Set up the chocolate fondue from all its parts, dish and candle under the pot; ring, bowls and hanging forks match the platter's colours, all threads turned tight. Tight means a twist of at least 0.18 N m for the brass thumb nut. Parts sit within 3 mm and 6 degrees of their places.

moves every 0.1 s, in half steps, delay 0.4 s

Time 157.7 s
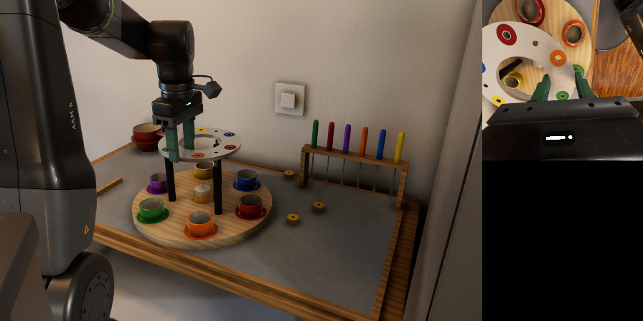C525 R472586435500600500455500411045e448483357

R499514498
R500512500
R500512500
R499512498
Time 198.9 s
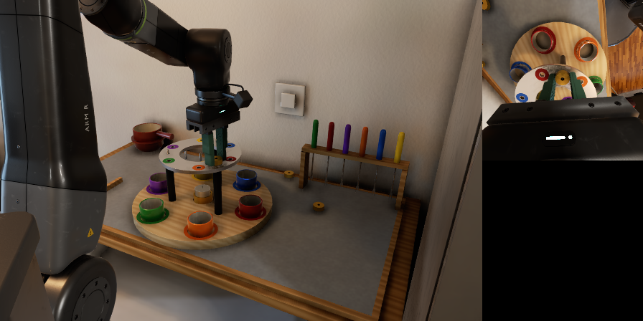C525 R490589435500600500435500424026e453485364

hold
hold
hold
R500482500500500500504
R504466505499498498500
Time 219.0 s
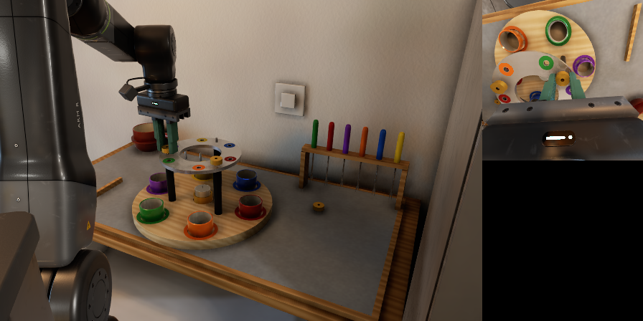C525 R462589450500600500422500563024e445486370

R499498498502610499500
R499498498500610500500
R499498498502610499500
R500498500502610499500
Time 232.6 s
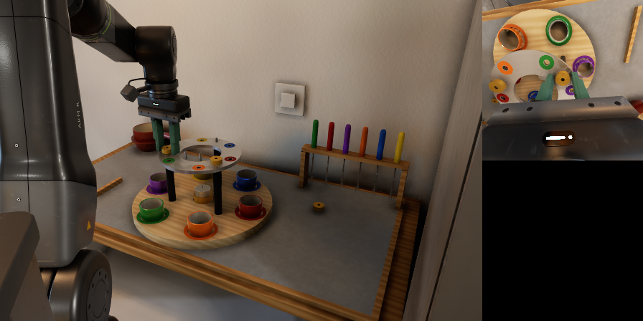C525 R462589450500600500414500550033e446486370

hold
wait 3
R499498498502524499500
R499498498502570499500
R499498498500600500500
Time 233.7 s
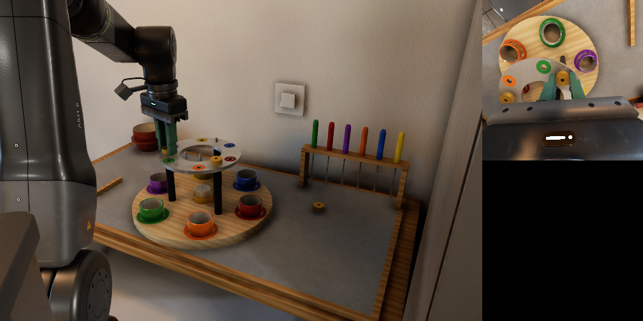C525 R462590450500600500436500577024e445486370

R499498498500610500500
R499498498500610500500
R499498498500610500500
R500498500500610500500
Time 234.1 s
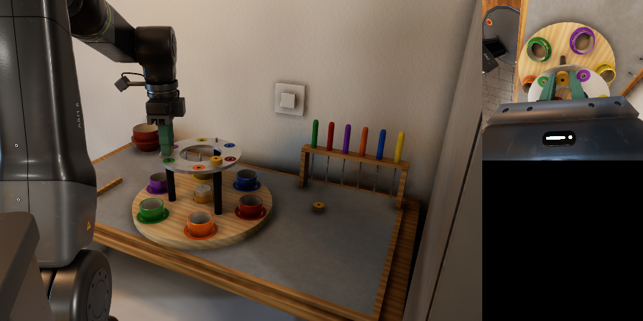C525 R462590450500600500515500599024e446486370

R500498500500610500500
R500498500500610500500
R500498500500610500500
R500498500500610500500
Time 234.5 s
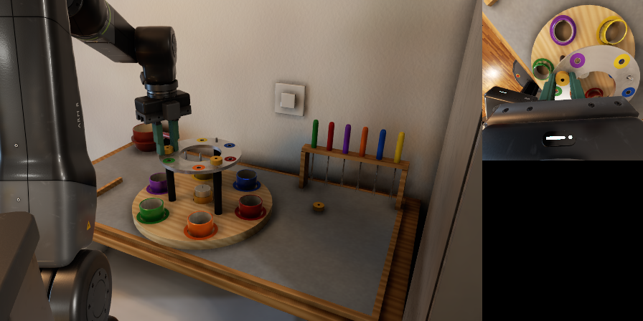C525 R462590450500600500584500554024e446486370

R500498500500610500500
R500498500500610500500
R500498500500610500500
R502498499500610500500
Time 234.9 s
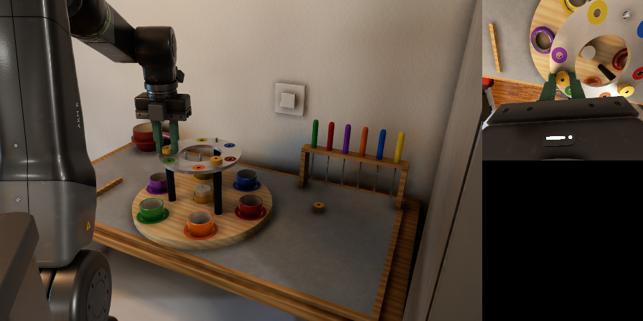C525 R462590450500600500593500463024e445486370

R502498499500610500500
R502498499500610500500
R502498499500610500500
R502498499500610500500
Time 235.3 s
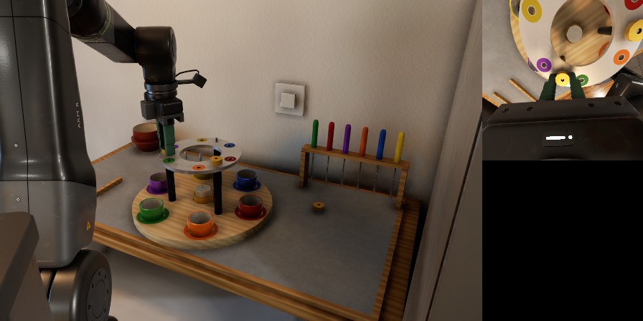C525 R462590450500600500543500410024e445486370

R501498497500610500500
R501498497500610500500
R501498497500608500500
R501498497499584498500
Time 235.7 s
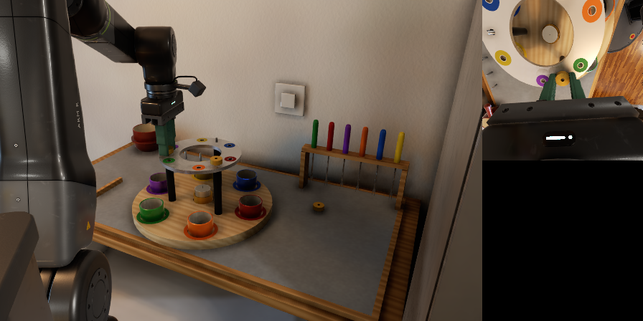C525 R462590450500600500452500412024e445486370

R501498497499540498500
hold
hold
R501498497500500500510
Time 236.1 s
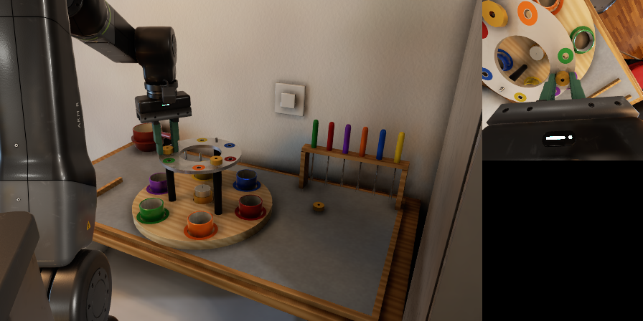C525 R462590450500600500405500470024e445486370

R501498497500500500509
hold
hold
R499498498500492500500
R499500498500452500500
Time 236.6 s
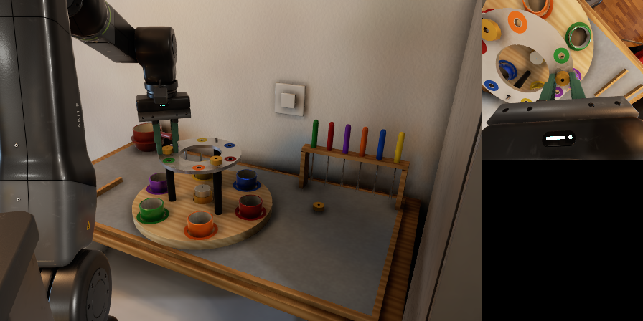C525 R462590450500600500403500474030e446486370

R499500498500410500500
R499498498500392500500
R499498498500390500500
R499500498500390500500
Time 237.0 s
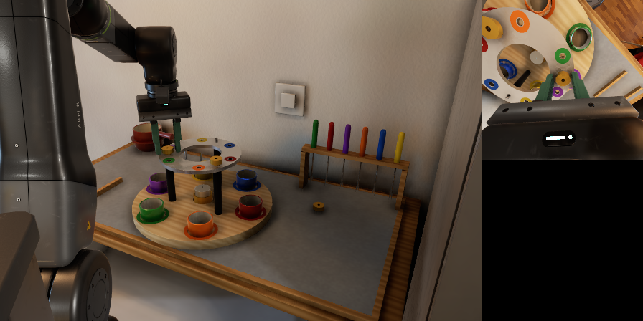C525 R462590450500600500406500467033e446486370

R499500498500388500500
R499498498500388500500
R499498498500390500500
R499498498500390500500
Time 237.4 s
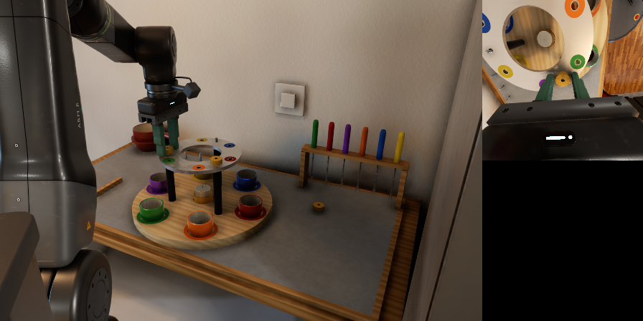C525 R462590450500600500459500409033e445486370

R499500498500388500500
R499500498500388500500
R499498498500388500500
R499498498500390500500
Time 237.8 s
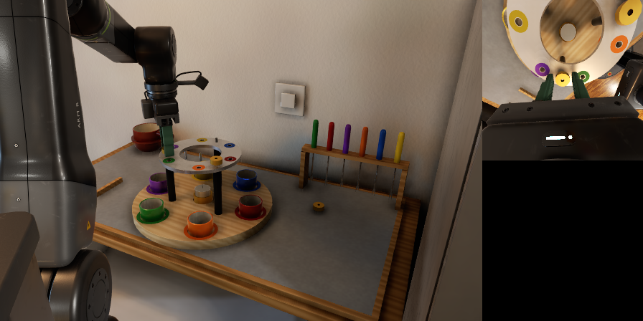C525 R462590450500600500542500409033e445486370

R499498498499390498500
R499500498499388498500
R499500498500388500500
R501498497500390500500
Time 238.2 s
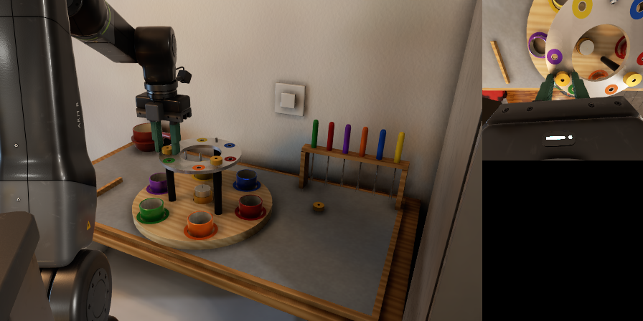C525 R462590450500600500596500473033e445486370

R501498497500390500500
R499498498500388500500
R500500500500388500500
R499500498500388500500
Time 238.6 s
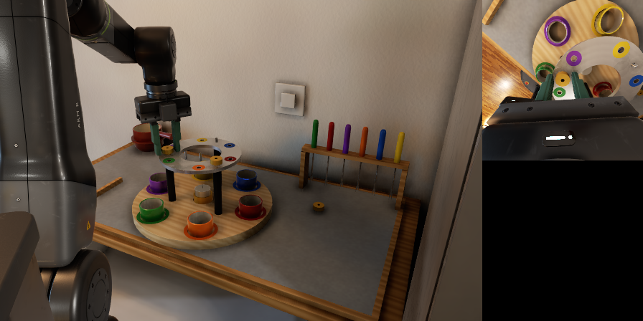C525 R462590450500600500584500555033e445486370

R499498498499398498500
R499498498499438498500
R499498498500478500500
hold
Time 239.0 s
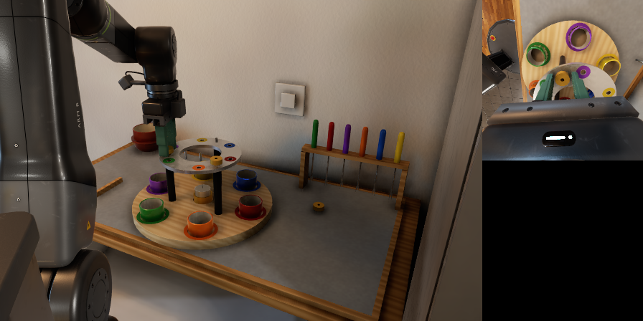C525 R462590450500600500513500599033e446486370

hold
R499500498500500500483
hold
hold
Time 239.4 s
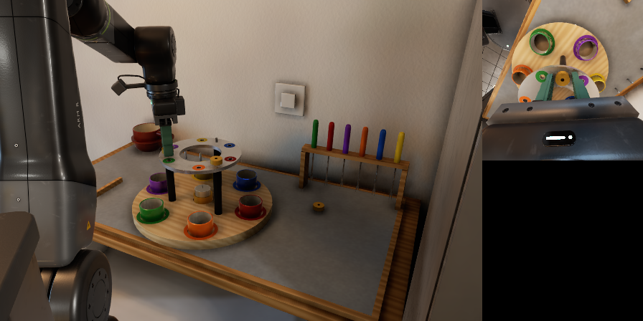C525 R462590450500600500474500597033e445486370

hold
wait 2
R499498498500510500500
R499498498500550500500
R499498498500594500500
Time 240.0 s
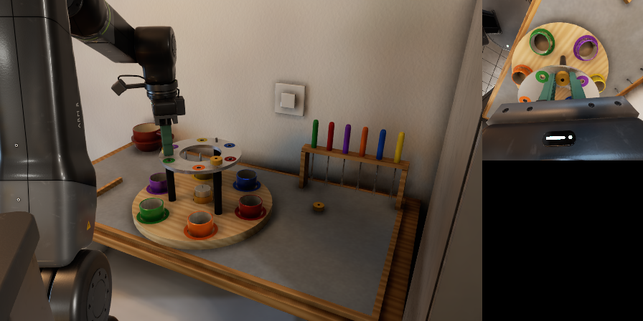C525 R462590450500600500474500597025e445486370

R499498498502612499500
R499498498502614499500
R499498498502616499500
R500498500502616499500
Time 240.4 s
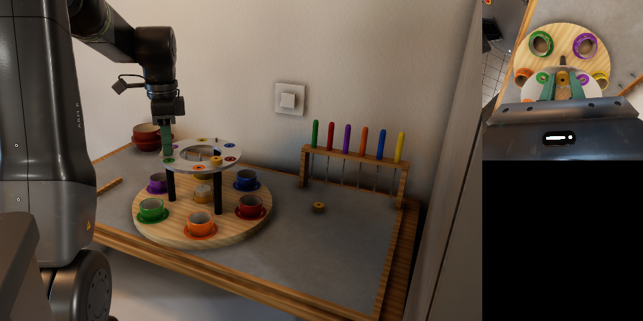C525 R462590450500600500491500600024e445486370

R500498500502616499500
R500498500502616499500
R500498500502616499500
R500498500502616499500
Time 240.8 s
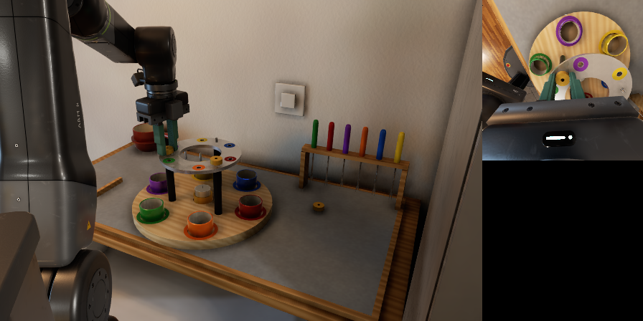C525 R462590450500600500570500571024e445486370

R500498500502616499500
R500498500501616497500
R500498500501616497500
R502498499502616499500
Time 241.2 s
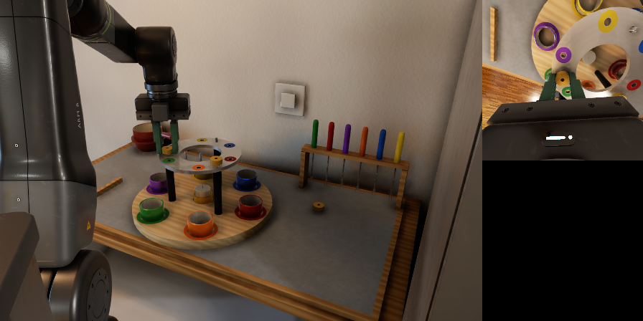C525 R462590450500600500599500490024e445486370

R502498499500616500500
R502498499500616500500
R502498499500616500500
R501498497500608500500
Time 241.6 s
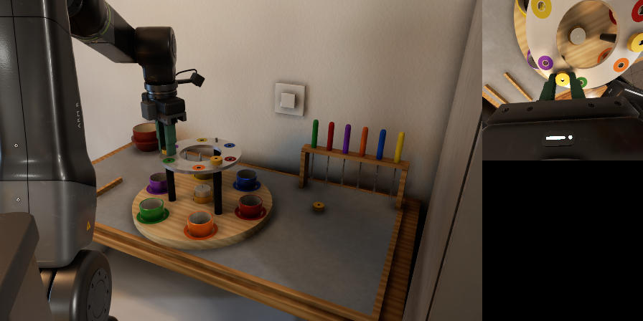C525 R462590450500600500554500416024e445486370

R499498498499568498500
R499498498499526498500
R500498500502508499500
hold
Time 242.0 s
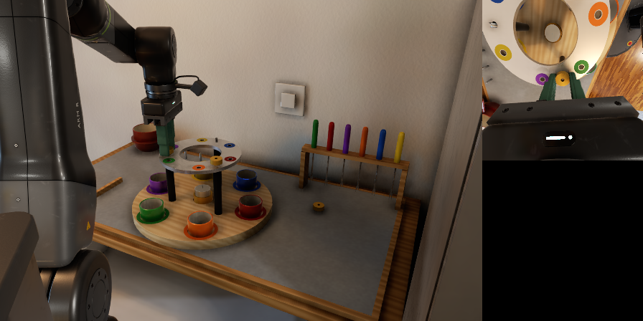C525 R462590450500600500470500405025e446486370

hold
R499498498500502500510
hold
hold
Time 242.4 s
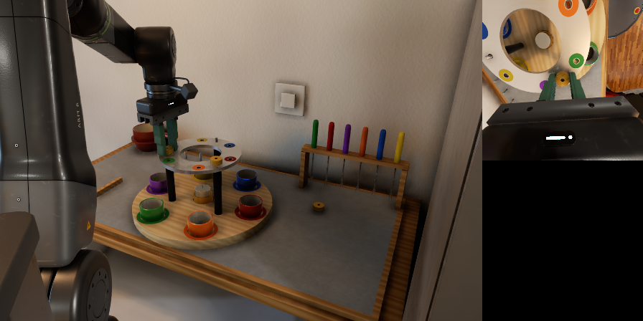C525 R462590450500600500443500418025e445486370

hold
R499500498500502500500
hold
hold
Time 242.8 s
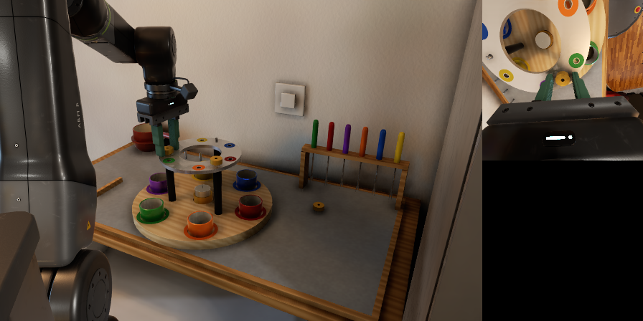C525 R462590450500600500443500418035e445486370

hold
R501484497500500500505
R507470497500496500500
R526464496500486500500
R548468496500474500500
R571480496500460500500
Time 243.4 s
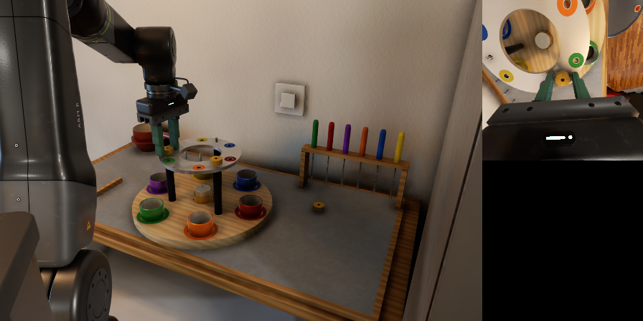C525 R462590450500600500442500418035e445486370

R590494495500448500500
R598504494500444500500
R600510493500444500500
R599514495499444498500
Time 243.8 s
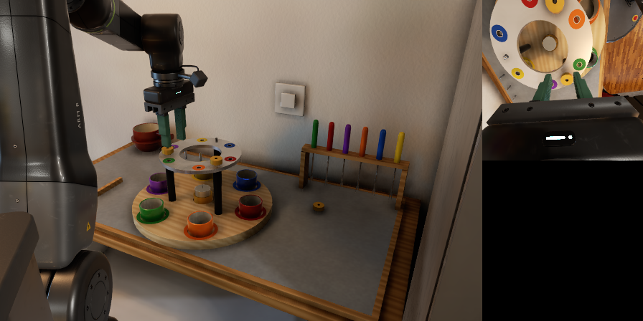C525 R468583449500600500451500413040e447485368

R598516494499444498500
R597520494500444500500
R594526493502444499500
R592534494501446497500
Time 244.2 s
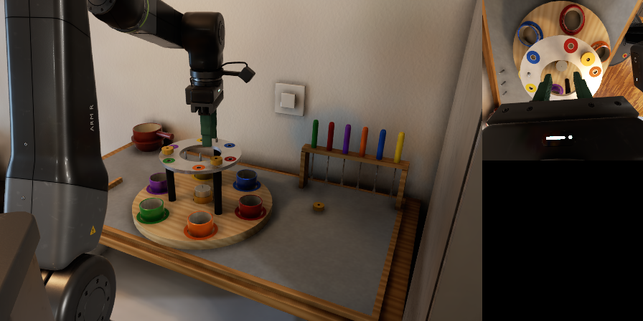C525 R489583448499600500491500400040e454487372

R590538495499448498500
R586546494500450500500
R581552494500452500500
R580558495501456497500
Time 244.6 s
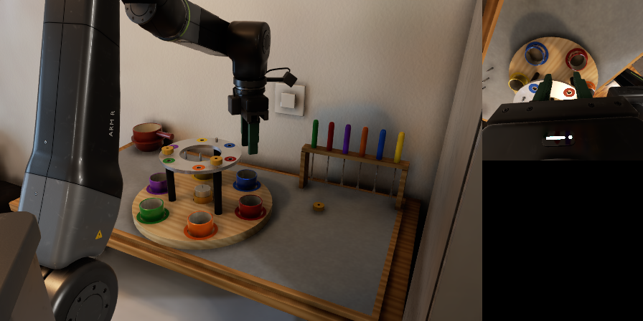C525 R511588448499600500533500406040e463491378

R575562494501458497500
R567562495499460498500
R559560496500464500500
R542546497502476499500
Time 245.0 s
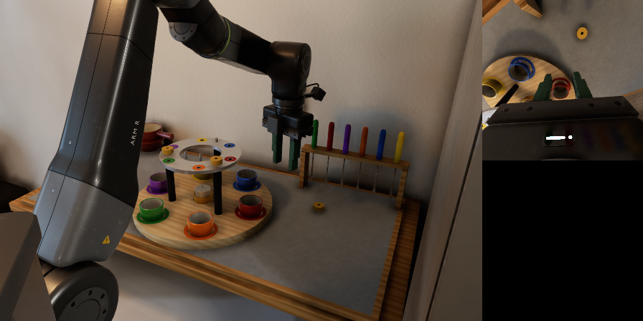C525 R533601447499600500569500428040e478500388

R525528497501486497500
R509510496
R501502497500498500500
R499498498
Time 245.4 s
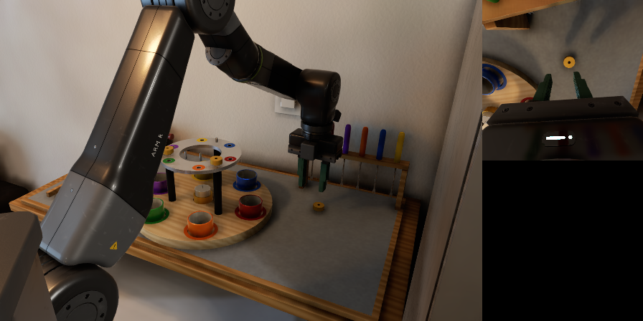C525 R548615446499600500587500450040e489508394

hold
hold
hold
R497498499
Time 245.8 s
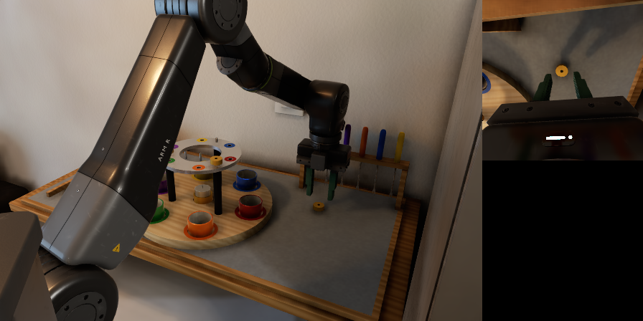C525 R550617446500600500589500455040e490509395

R497496499
hold
R497498499
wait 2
R497506499
R497516499
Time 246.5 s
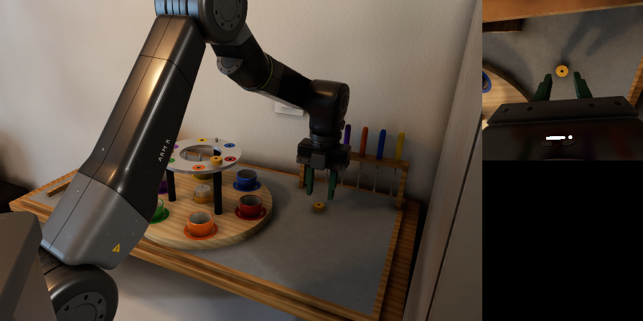C525 R550617446500600500589500454040e490509395

R499528498
R499534498
R497528499
R497518497
R499510496
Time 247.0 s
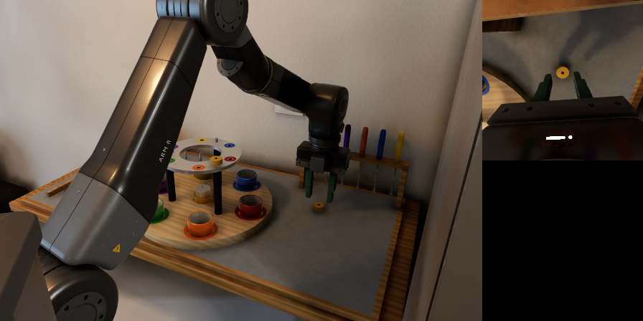C525 R550621446500600500589500454040e491511396

R499502498
hold
hold
R499498498500500500481
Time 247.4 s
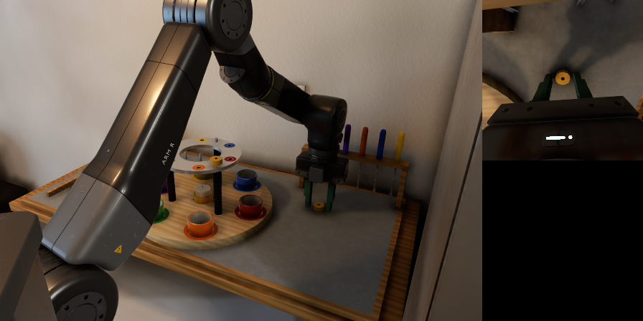C525 R550626446500600500589500454040e492512398

hold
hold
hold
hold
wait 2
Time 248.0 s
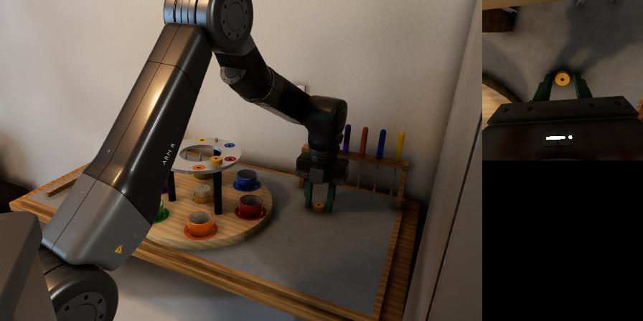C525 R550626446500600500589500454040e492513398

hold
R493484498500494500500
R486468501500482500500
R469450508500458500500
R452436515500436500500
R445430517500424500500
R443430518500418500500
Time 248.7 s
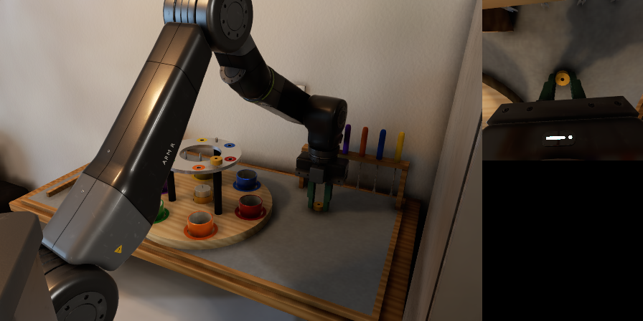C525 R550625446500600500590500456025e492512397

R441434519500416500500
R441438519500416500500
R440444517500416500500
R440448517500414500500
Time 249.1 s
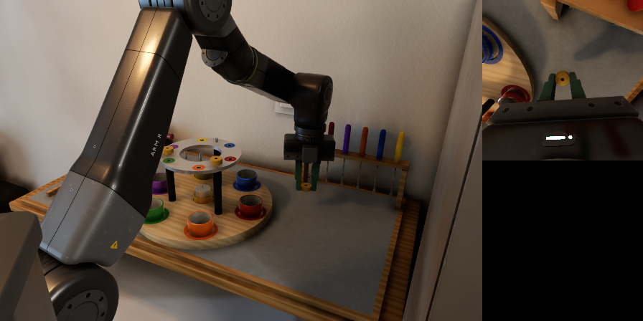C525 R540612449500600500600500499025e483505394

R441452519500414500500
R441456519500416500500
R441462519501416502500
R441468519501416502500
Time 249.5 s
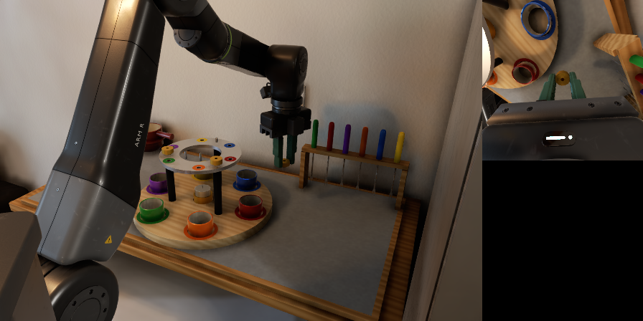C525 R526597454501600500575500566025e472498389

R440474517500416500500
R440476517500416500500
R441480519500416500500
R441482519500416500500
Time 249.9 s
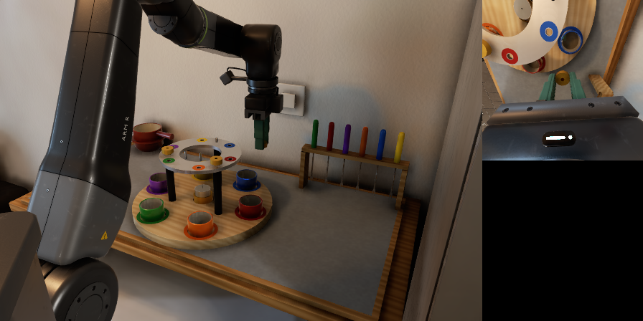C525 R514589458500600500526500596025e466495387

R442482516500416500500
R446484515500422500500
R459492512500444500500
R477500507501466502500
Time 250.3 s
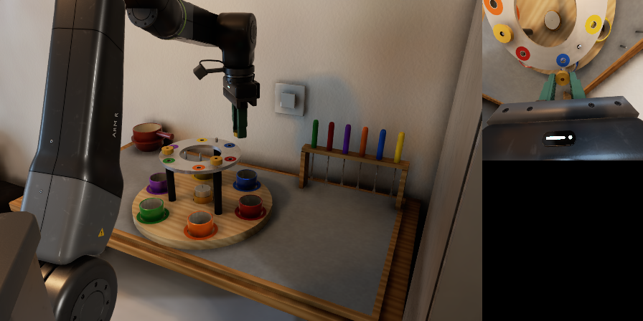C525 R501584463500600500462500593025e460494386

R490514502501484502500
R497522497
R499514496
hold
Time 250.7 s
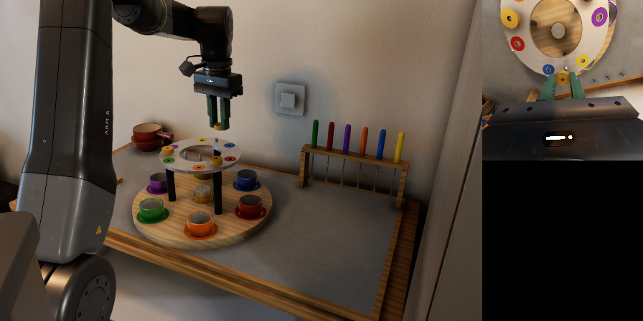C525 R489582467501600500417500556025e456493386

hold
R497504497
R497510497
R497512499
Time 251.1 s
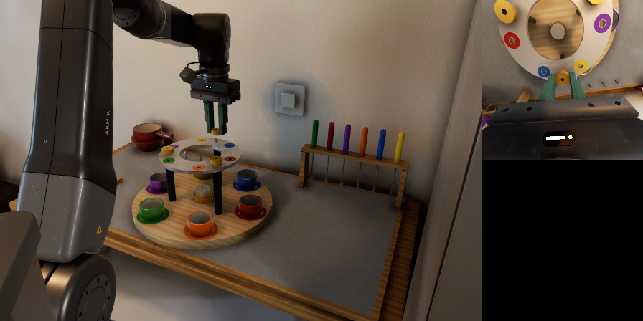C525 R489585467500600500415500553025e456494387

R499510498
R499508496
R499508496
hold
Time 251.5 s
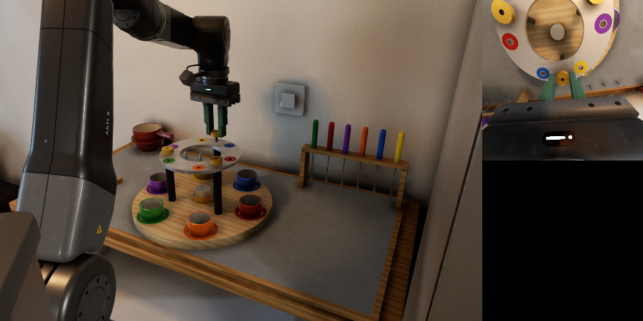C525 R489587467500600500415500553025e456494387

hold
R497500497500548500500
R497500497500596500500
R497500497500612500500
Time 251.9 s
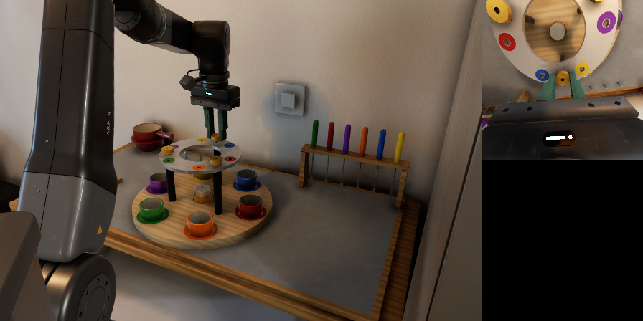C525 R489589467500600500415500553025e456494388

R497500497500614500500
R497500499500614500500
R497500499500614500500
R497500499500614500500
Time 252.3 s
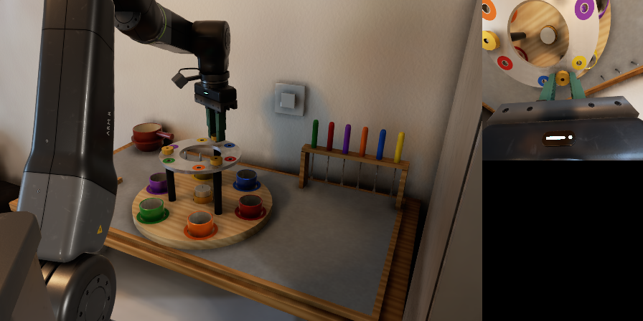C525 R489589467500600500448500585025e456494388

R497500499502614499500
R497500499502614499500
R497500499501614502500
R497500499501614502500
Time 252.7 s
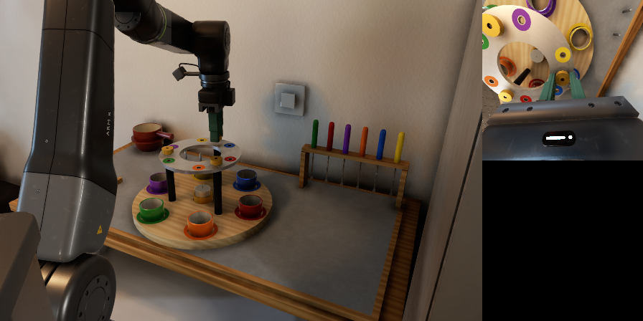C525 R489589467500600500542500591025e456494388

R497500499502614499500
R497500499502614499500
R497500499500614500500
R498500501500612500500
